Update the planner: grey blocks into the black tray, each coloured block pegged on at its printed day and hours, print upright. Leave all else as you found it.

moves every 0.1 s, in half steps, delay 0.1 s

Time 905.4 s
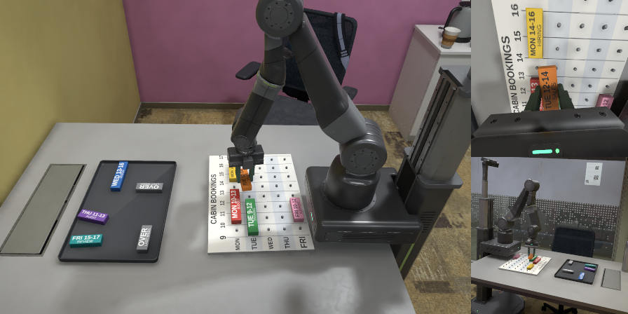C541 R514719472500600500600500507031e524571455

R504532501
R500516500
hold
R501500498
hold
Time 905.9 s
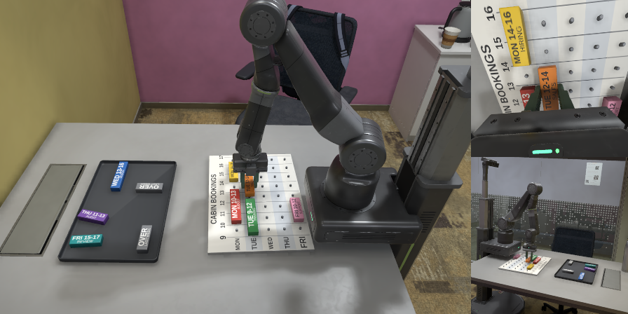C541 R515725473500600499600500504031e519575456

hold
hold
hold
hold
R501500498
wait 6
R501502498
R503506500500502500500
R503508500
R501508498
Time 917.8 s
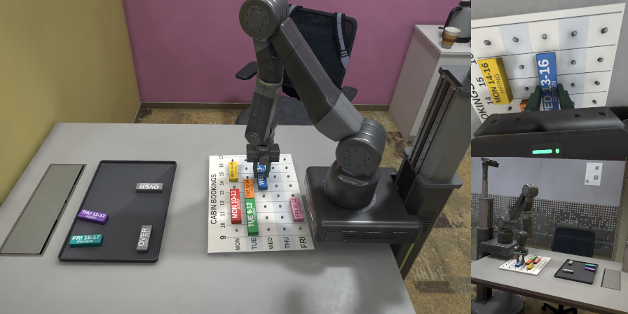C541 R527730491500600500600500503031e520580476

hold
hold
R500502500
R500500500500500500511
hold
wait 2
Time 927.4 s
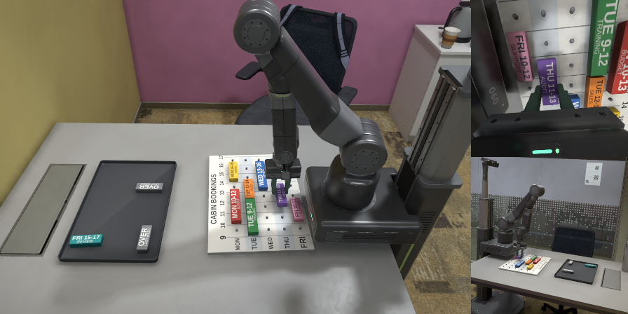C541 R541725466500600500400500496031e515578452

hold
hold
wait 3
R498500499
hold
hold
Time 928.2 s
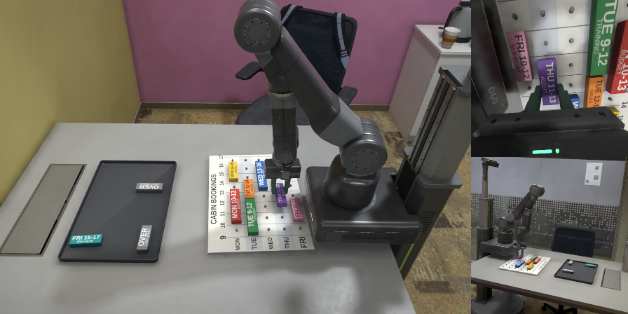C541 R541725466500600500400500496031e515578452

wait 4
R503502500
R503506500
R502510501
R500512500
R501510498
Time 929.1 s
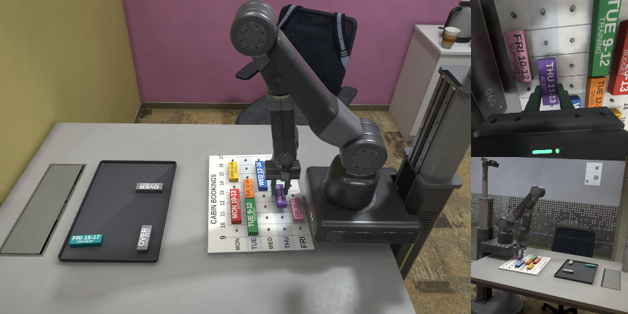C541 R541727466500600500400500496031e512581453

R501510498
R503510500
R500510500
R500510500
R502512501
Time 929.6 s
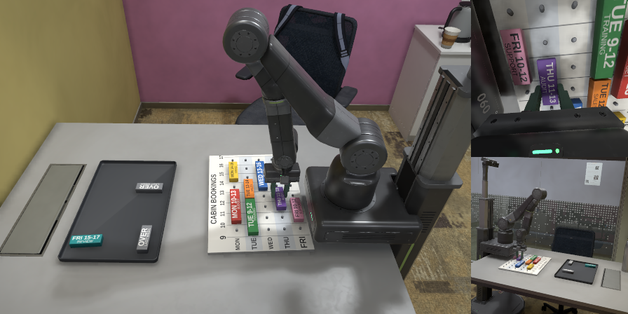C541 R541729466500600500400500496031e508585453

R503510500
hold
R501506498
hold
hold
R503504500
R503500500500500500511
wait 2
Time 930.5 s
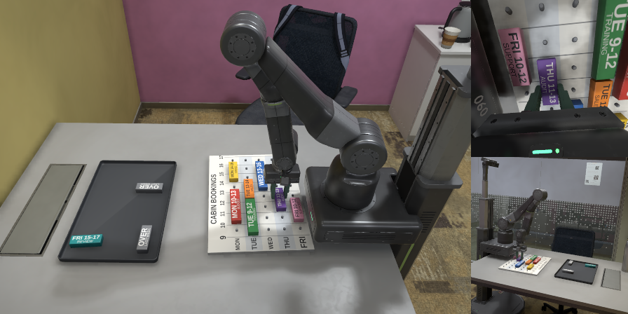C541 R541730466500600500400500496031e508586453

hold
hold
hold
R500498500
R500486500
R500470500
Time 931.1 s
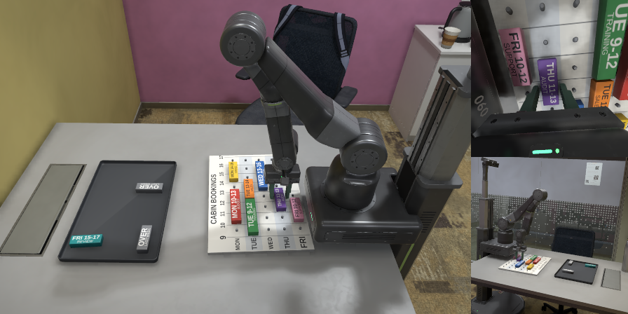C541 R541730466500600500400500496042e509584453

R497448498
R486434495500504500500
R454448485500514500500
R418472473500526500506
R394488465500532500500
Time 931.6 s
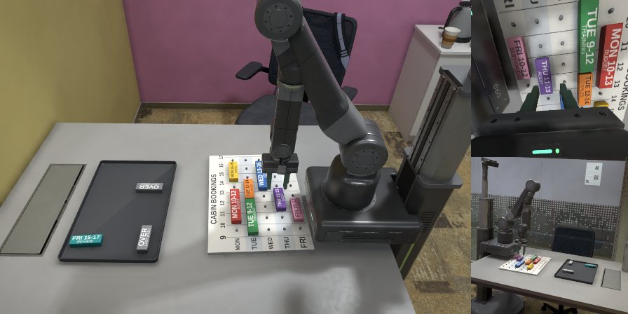C541 R533717463500600500400500504042e529567446

R385496464500534500500
R384500465500536500500
R384500465500536500500
R385500464499536502500
R385500464499536502500
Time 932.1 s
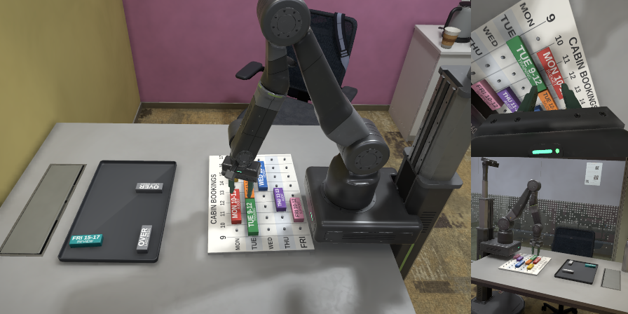C541 R501716454500600500407500537048e524570438

R384500465499534502500
R384498465500534500500
R385498464500536500500
R385498464499536502500
R386500465499536502500
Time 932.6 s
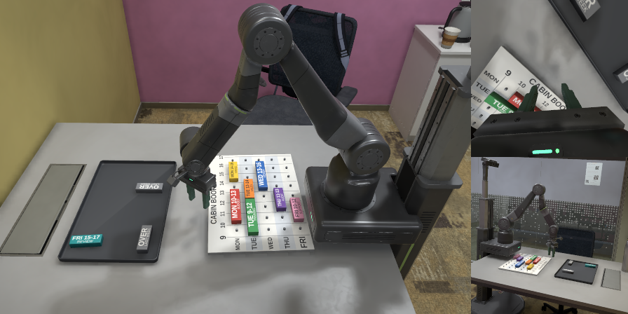C541 R468716444501600500425501566048e514579433

R386500465500536503500
R384498465502534501500
R384498465500534500500
R385498464499536502500
R385498464499536502500
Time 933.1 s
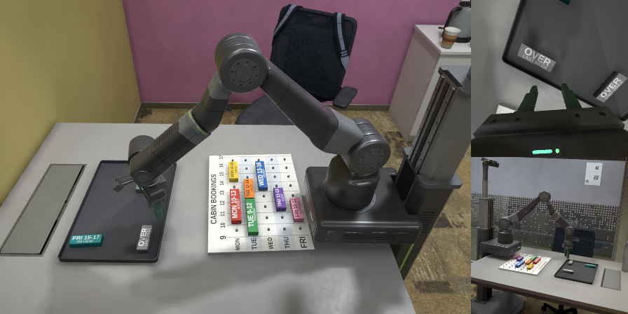C541 R436716434501600500452500587048e501595428

R384498465499534502500
R385500467500534503500
R391498469500534503500
R400498470499530502500
R421506476499524502500
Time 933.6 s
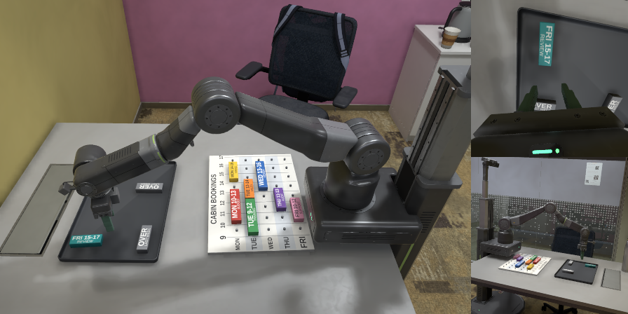C541 R405716424501600500483500599048e488623424

R445516484500516503500
R469516492500508503500
R490510497
R500504500
hold
